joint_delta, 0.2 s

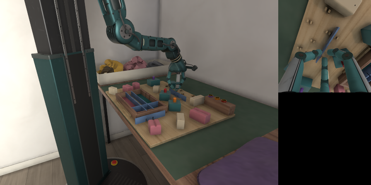R joints -62 8 74 -8 -44 -168, 282 356 68, 0 -1 -100, -59 -81 1, 18, tips 0 -18 152, 15 9 152, -15 9 152. Torso joints 825. Base. Camera 488 -470 374, -44 82 -37, 89 46 -2

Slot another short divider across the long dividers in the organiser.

R501500494503509499501t500500500i500500500m500501500 B500500500
